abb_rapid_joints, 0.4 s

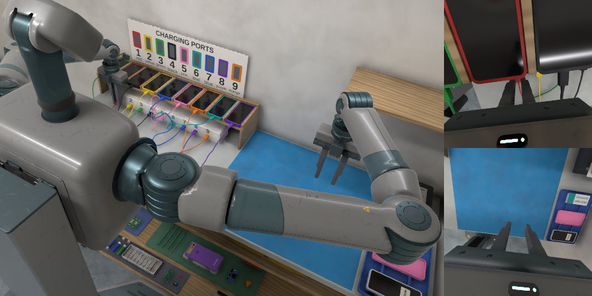R joints 91 77 -86 111 92 -95 34, 499 -491 1098, 0 0 -100, -1 -100 0, 39. L joints 70 51 -83 69 81 -77 18, 670 484 884, 0 0 -100, 0 -100 0, 15. Torso joints 808. Base. Camera -280 -501 1839, 66 31 -68, 47 -88 6
T_ROB_R: MoveAbsJ [91.3,77.2,-85.9,110.8,92.0,-94.6,34.2], vmax, fine, tool0;
T_ROB_R: g_MoveTo 39.2;
T_ROB_L: MoveAbsJ [69.6,51.3,-83.0,68.9,81.4,-77.1,17.8], vmax, fine, tool0;
T_ROB_L: g_MoveTo 14.8;
Set_torso [808.2];
Set_base [0.0,0.0,0.0];

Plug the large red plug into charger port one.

T_ROB_R: MoveAbsJ [91.2,77.0,-85.9,110.6,92.0,-94.6,34.2], vmax, fine, tool0;
T_ROB_L: MoveAbsJ [69.8,49.8,-82.7,66.2,81.4,-76.9,16.4], vmax, fine, tool0;
T_ROB_L: g_MoveTo 7.9;
Set_base [0.1,0.0,0.0];
